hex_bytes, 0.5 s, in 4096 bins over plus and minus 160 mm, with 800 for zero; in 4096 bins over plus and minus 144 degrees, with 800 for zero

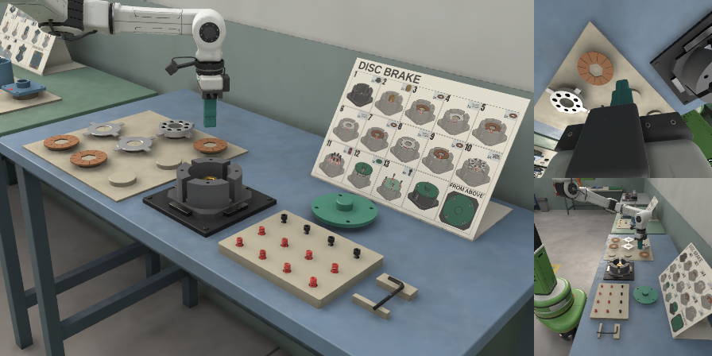R -124 538 1424, 0 100 -1, 22 0 -97, 0. Base. Camera 641, 1 43 90, 100 -3 0

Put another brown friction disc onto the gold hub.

875520A768028047D2FFF800800800
